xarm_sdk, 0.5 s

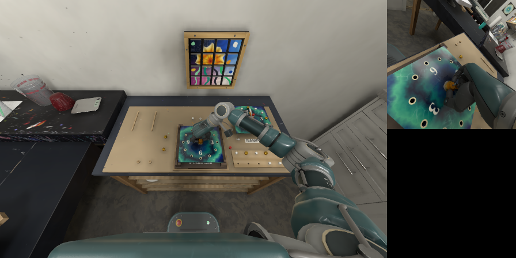R 477 -38 859, 0 1 -100, -24 97 0, 11, tips 18 28 106, 18 65 108, 6 44 69, -10 40 61, -21 39 55. Base. Head 0 54. Camera 127 -3 1453, 59 0 -81, 0 -100 0
arm.set_servo_cartesian([477.4, -37.7, 858.8, 179.7, 0.3, -165.9])
arm.set_gripper_position(97)
arm.move_thumb(18.4, 28.2, 106.4)
arm.move_index(17.5, 64.7, 108.1)
arm.move_middle(6.4, 43.7, 68.8)
arm.move_ring(-9.7, 40.4, 61.1)
arm.move_little(-21.1, 39.4, 55.1)
base.move(0.0, 0.0, 0.0)
head.move(-0.1, 53.9)

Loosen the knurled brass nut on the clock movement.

arm.set_servo_cartesian([476.5, -36.5, 857.7, 179.5, 0.4, -142.0])
arm.set_gripper_position(0)
arm.move_thumb(17.4, 37.2, 102.4)
arm.move_index(19.5, 53.9, 103.6)
arm.move_middle(6.4, 43.7, 63.9)
arm.move_ring(-9.6, 41.3, 57.3)
arm.move_little(-21.3, 40.6, 51.8)
